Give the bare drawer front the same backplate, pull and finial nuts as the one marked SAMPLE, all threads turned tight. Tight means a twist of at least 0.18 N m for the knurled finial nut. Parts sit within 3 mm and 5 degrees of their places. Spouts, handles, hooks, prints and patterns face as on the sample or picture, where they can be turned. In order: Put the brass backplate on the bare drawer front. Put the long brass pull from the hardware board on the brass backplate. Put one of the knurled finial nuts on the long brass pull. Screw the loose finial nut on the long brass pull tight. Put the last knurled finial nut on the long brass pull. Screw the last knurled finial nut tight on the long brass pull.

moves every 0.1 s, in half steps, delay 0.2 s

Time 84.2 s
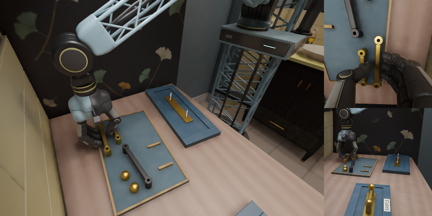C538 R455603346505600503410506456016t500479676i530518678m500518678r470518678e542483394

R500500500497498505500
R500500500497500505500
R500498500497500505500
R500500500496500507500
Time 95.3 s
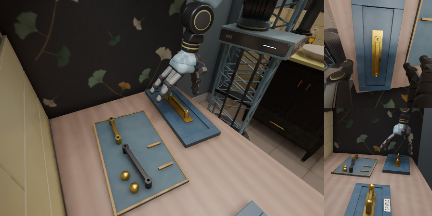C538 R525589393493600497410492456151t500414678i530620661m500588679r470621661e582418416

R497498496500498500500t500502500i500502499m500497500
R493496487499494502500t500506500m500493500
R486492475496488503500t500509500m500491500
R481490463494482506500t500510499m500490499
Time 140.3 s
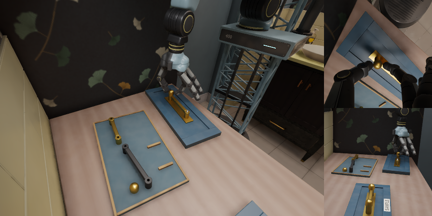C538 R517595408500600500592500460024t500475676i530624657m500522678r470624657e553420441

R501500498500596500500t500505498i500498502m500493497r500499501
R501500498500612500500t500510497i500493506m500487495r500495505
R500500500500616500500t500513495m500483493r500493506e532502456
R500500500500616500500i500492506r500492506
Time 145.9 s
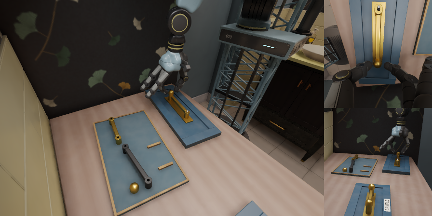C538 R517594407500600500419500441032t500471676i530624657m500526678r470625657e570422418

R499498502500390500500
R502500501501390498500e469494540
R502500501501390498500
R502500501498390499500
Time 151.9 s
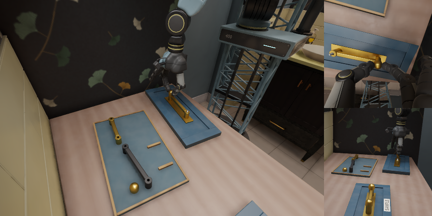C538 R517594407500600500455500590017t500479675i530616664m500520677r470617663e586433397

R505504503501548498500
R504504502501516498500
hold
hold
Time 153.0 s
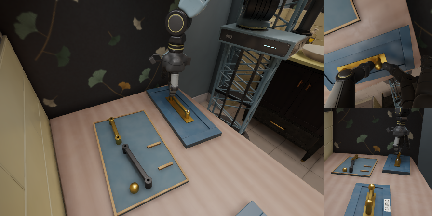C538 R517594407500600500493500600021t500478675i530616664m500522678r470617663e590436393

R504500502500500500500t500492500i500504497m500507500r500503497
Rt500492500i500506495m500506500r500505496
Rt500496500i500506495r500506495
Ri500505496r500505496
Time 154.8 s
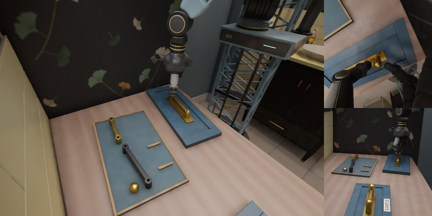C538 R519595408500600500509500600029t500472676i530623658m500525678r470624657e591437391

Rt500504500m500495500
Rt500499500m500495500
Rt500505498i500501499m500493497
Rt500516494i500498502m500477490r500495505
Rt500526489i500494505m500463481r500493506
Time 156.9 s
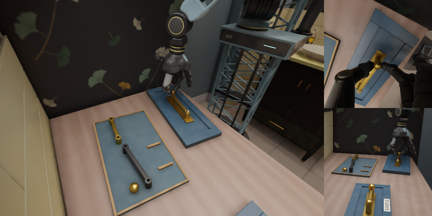C538 R519596408500600500560500580017t500478675i530600674m500518677r470603673e595443386

R499504502500522500500
R499504502500556500500i500497501r500497501e515522481
R499504502500568500500i500497501r500496501
R498504504500544500500
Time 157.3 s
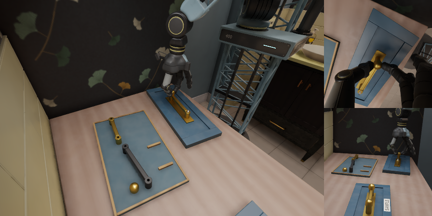C538 R519596408500600500572500570017t500478675i530597675m500518677r470597675e596444384

hold
hold
hold
R498504504502530501500
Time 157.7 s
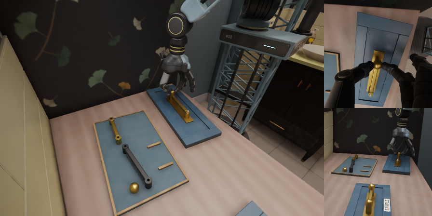C538 R519596408501600500583500555017t500478675i530595676m500518677r470594676e597446383

R498504504502554501500
R501504503499546502500
Re504510493
R500504504
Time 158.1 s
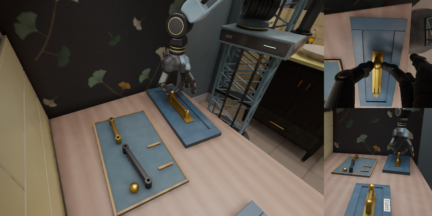C538 R519596408500600500594500535017t500478675i530595676m500518677r470594676e599448381

hold
hold
Rt500514495m500479491
Rt500499500m500499500
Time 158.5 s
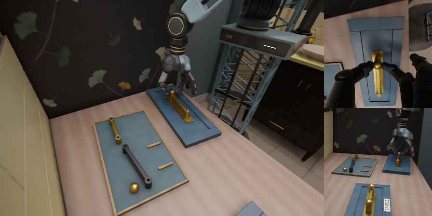C538 R519596408500600500594500534017t500478675i530595676m500518677r470594676e600448381

Rm500500501
R499502502500502500500m500501500
Rt500500499
R499498502t500499500i500502499m500501500r500502499
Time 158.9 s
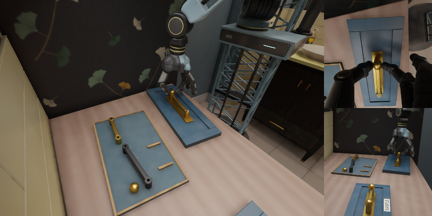C538 R519596408500600500594500533021t500475675i530595676m500520678r470594676e599449381

R499486502t500497500i500504498m500503500r500504498
R498468499t500497500m500504499
R496448486498492504500m500503500
R493440471494480506500i500512493m500502500r500513493
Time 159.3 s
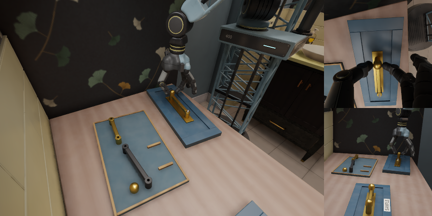C538 R518593408500600500595500533026t500473675i530597675m500523677r470597675e600447382

R486452445491462513500t500500501i500519489m500502501r500518490
R480474426487448520500t500500501i500519488r500515491e517460527
R478490414487440525500i500514490r500514490
R475492410489440526500t500499500i500509493m500501500
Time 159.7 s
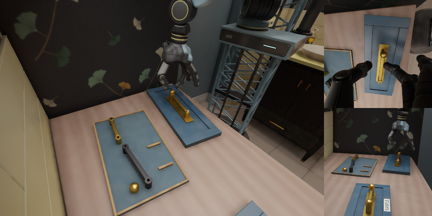C538 R516584398492599493584510554030t500472676i530615665m500525678r470613666e605438387

R473492406493438526500r500507495
R471494401495434527500i500503498r500505497e499494506
R471496396498434526500r500503498e498506495
R470496394501434523500
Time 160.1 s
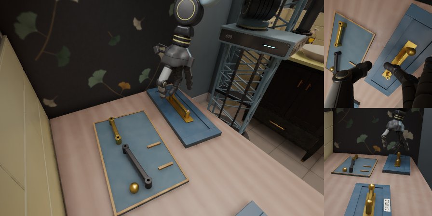C538 R510583379481596482550526583031t500471676i530624657m500526678r470624658e605434390

R469498393507436522500i500502498
R469502393508436518500
R469502393509438516500e492538473
R468502395512438516500e489546469
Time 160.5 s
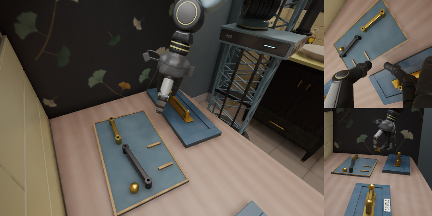C538 R504582357477594476504526597032t500471676i530623659m500526678r470625657e604439386

R469508393513438514500e487556466
R469514393518440509500
R466520394520442504500
R467524396523444499500
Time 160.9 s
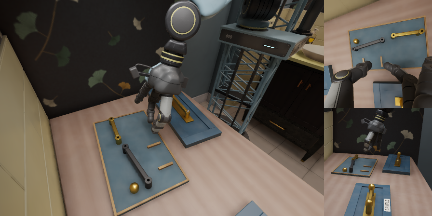C538 R497583336479595476460514591032t500471676i530623659m500526678r470625657e602450379

R472528408523450494500
R474530421524456490500e445600471
R478528430522462489500
R479526437517466489500
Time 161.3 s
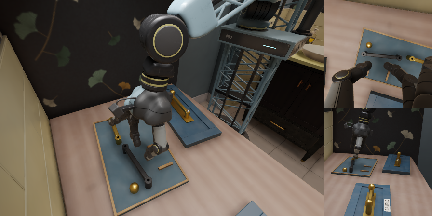C538 R492589317489599488431502572032t500471676i530623659m500526678r470625657e593469372

R479522446515472490500
R484518458510476490500
R490514468506482492500
R496506482
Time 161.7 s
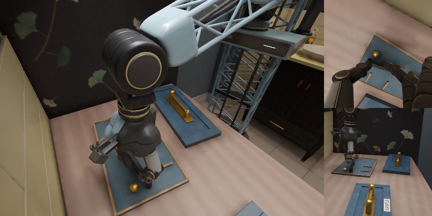C538 R488593306498600499417499556032t500471676i530623659m500526678r470625657e579487371

R498500495501498498500
R500498500500500500500
hold
hold
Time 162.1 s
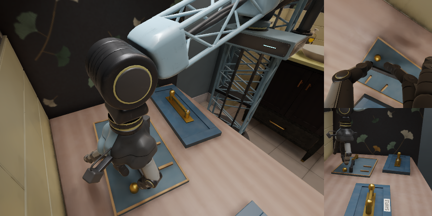C538 R488594303500600500415500553032t500471676i530623659m500526678r470625657e575491371

R500512500
R498526499
R497536501
R498534499
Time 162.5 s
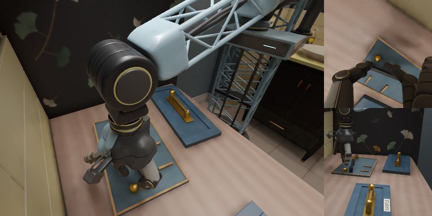C538 R488597303500600500415500553032t500471676i530623659m500526678r470625657e575493371

R500528500
R500526500
R502524501
R502522501
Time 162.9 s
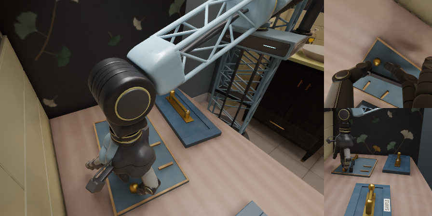C538 R487603303500600500415500553032t500471676i530623659m500526678r470625657e574496371

R500512500
hold
hold
R500500500
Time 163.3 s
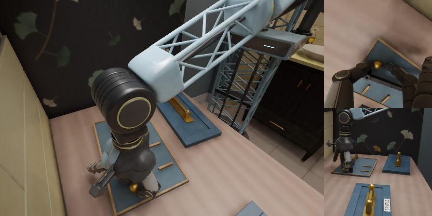C538 R487606303500600500415500553032t500471676i530623659m500526678r470625657e573498371

hold
Rt500503500i500502498m500497500
R501500498t500504500m500496500
Rm500496500
Rt500504500m500496500
Rt500504500m500496500
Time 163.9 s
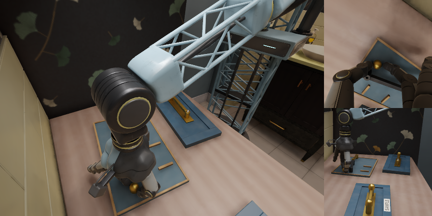C538 R488606303500600500415500553026t500474676i530622659m500523678r470625657e573498371

Rt500504500
Rt500502499i500502498m500497499
Rt500505498i500499501m500493497r500497503
R500496500t500507497i500495504m500489495r500492507
R500486500i500492506m500490496r500491508
R500466500t500508498i500491507m500490497r500491507
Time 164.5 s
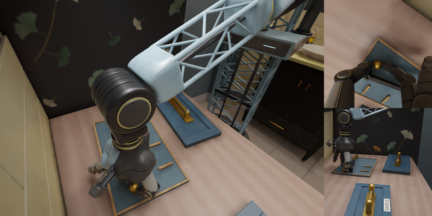C538 R488606303500600500415500553021t500475675i530620661m500520677r470622660e573498371

R502444501t500507498i500492506r500492506e512470499
R502438501i500492505r500493505e513468500
R502446501i500495503m500489496r500493505
R497464501i500496502
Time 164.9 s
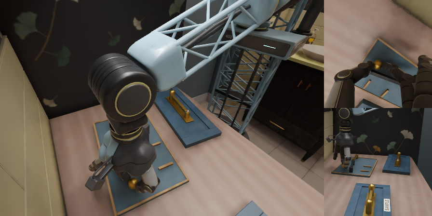C538 R488597303500600500415500553021t500476675i530609669m500520678r470611668e575493371

Ri500494503r500498501
R500496500
Ri500494503r500501499
Ri500494503r500498501
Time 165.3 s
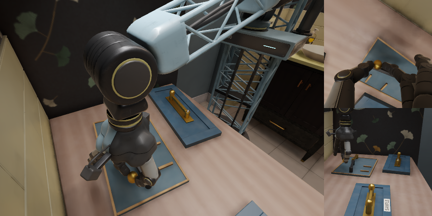C538 R488592303500600500415500553021t500476675i530602673m500520677r470606671e576490371

R501498503500498500500i500495502r500496502
R503496506497490501500i500496502r500496502
R509490514495478504500i500497501r500496502
R516482525491462509500r500496502
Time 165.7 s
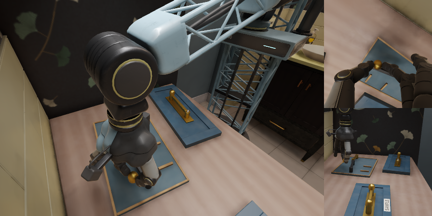C538 R488592303500600500414500552021t500476675i530596676m500520677r470604672e576490371

R523478533489448512500
R526474541489438517500r500496502e554400513
R527474544491432518500e547400523
R527474544491432520500e538402531
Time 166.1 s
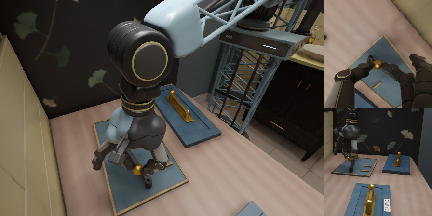C538 R492588309493599491402495519021t500476675i530594676m500520677r470599675e585473373

R527474544493432521500
R527474546496432525500r500498501
R529476547498430526500
R529480547502428526500
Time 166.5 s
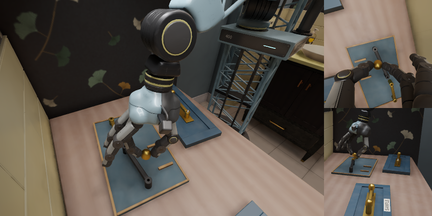C538 R497583318485597480406480473021t500476675i530594676m500520677r470597676e591452381

R528482549505426525500
R532484551509424525500e481430562
R533486554512422524500e479438561
R534490555516420525500e477446560
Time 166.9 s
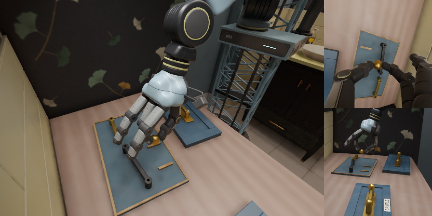C538 R502580326480594473432467435021t500476675i530594676m500520677r470596676e589439391

R533496556518420526500e473452560
R533498556519420524500e474458557
R536498555520420522500
R534500555523420521500
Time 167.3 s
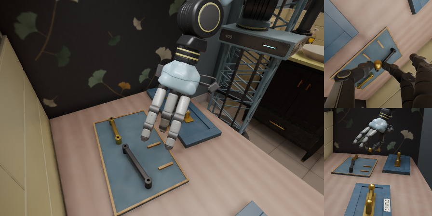C538 R510578339478593471491469405021t500476675i530594676m500520677r470596676e582425406

R533500556523420521500
R533502556522420518500
R533502556523420517500
R534504555525422513500
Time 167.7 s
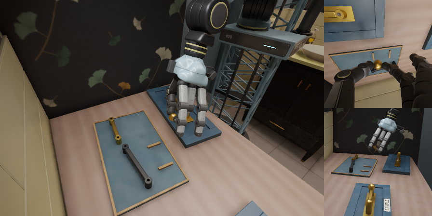C538 R516579348479594473542484411021t500476675i530594676m500520677r470596676e580421414

R535506553527424510500
R534508552527426505500
R529510552527428501500e487494520
R529512552527432496500e483500516
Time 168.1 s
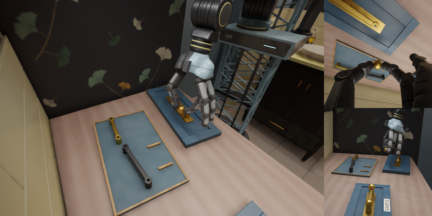C538 R524580361484597480587504451021t500476675i530594676m500520677r470596676e576416422

R531514548526434493500e476502515
R527512544523436492500e471504516
R524512540521440491500
R519508533516454491500
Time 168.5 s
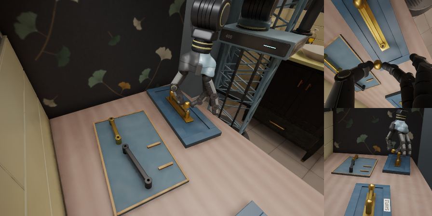C538 R530582371494600492600506498021t500476675i530594676m500520677r470596676e572416426

R515506524511468492500
R508502515505482496500
R503502506
hold
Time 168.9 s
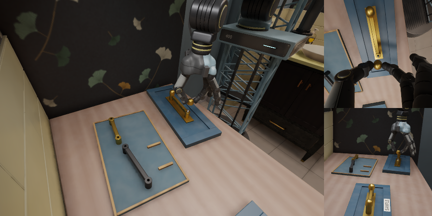C538 R533584376500600499597500524021t500476675i530594676m500520677r470596676e568417428

hold
hold
R498514504
R497530505
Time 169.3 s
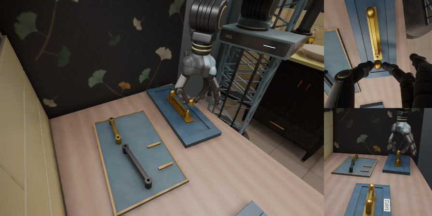C538 R533584376500600500597500524021t500476675i530594676m500520677r470596676e568417428

R495540504
R496536503
R499520502
hold
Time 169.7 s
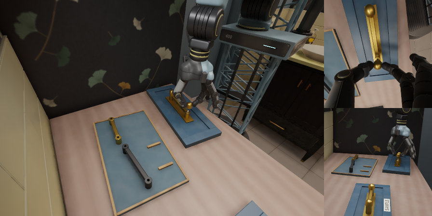C538 R533591377500600500597500524021t500476675i530594676m500520677r470596676e564421425

hold
hold
hold
R502504501
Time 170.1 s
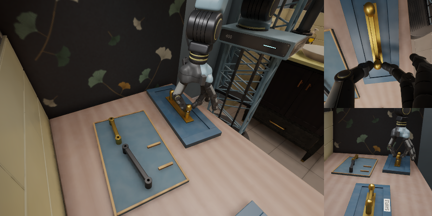C538 R533592377500600500597500524021t500476675i530594676m500520677r470596676e564422424

R502508501
R502512501
R500510500
R500506500
Rm500490497
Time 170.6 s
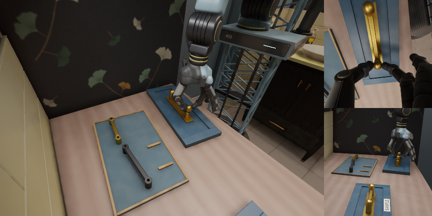C538 R533594377500600500597500524021t500476675i530594676m500520677r470596676e563423423

hold
hold
R500500500500514500500t500510497i500501500m500485495
R501500498500534500500t500511496m500484494
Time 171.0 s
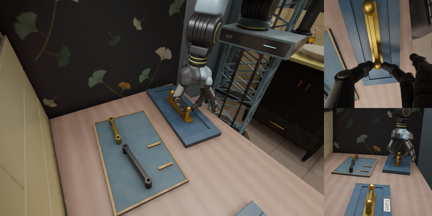C538 R533594377500600500597500524021t500476675i530594676m500520677r470596676e563423423

R503502499500568500500
R503502499500596500500i500499500e539500464
R503500499501610498500
R503500499501612498500
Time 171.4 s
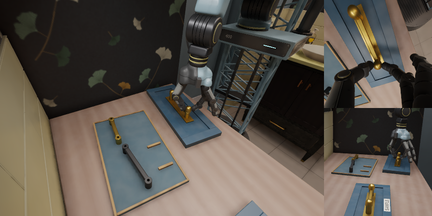C538 R533594377500600499598500482020t500476675i530595676m500519677r470596676e568423419

R503502499502614501500
R503500499502614501500e552508457
R503500499500614500500
R503500499500612500500
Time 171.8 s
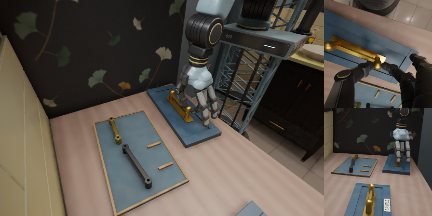C538 R533594377500600500556500417020t500476675i530594676m500519677r470596676e577423412

R501500498500612500500
R501502498500612500500e550516457
R501500498500614500500
R501500498500612500500
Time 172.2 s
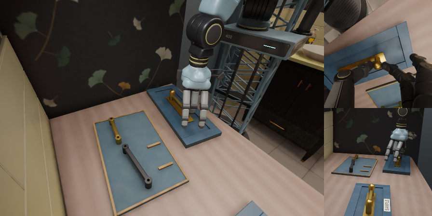C538 R533594377500600500480499402020t500476675i530594676m500519677r470596676e585425405

R501500498501610498500
R501500498500608500500
R501502498500608500500e551526459
R501500498500608500500
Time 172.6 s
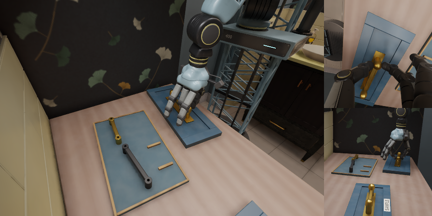C538 R533594376500600500417500445020t500476675i530594676m500519677r470596676e595429397

R500500500500606500500
R500500500500604500500
R500502500500602500500e544534464
R500502500500600500500
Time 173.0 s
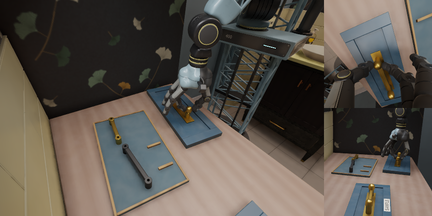C538 R533594376500600500401500516020t500476675i530594676m500519677r470596676e604434390

R500500500500598500500
R499500502500598500500e538534471
R499500502500596500500
R499500502500596500500
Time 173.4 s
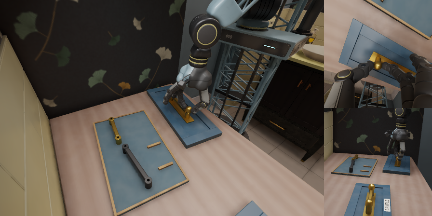C538 R533594377500600499435500576020t500476675i530594676m500520677r470596676e612441384

R499500502500594500500e531534476
R499500502500594500500
R499502502500594500500
R499502502500594500500e527534478
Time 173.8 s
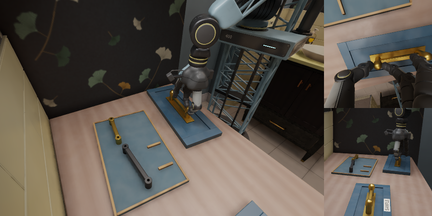C538 R533594377500600500496500600020t500477675i530594676m500520677r470596676e619447379

R499500502500592500500
R501500503500590500500e528534481
R501500503500582500500
R499500502500568500500
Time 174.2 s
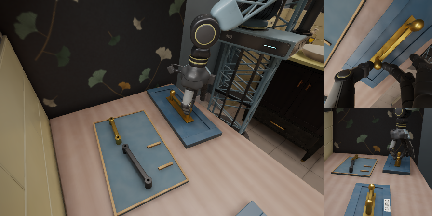C538 R533594377500600500558500582020t500477675i530594676m500520677r470596676e624454375

R499500502500544500500
R499500502500520500500
hold
hold
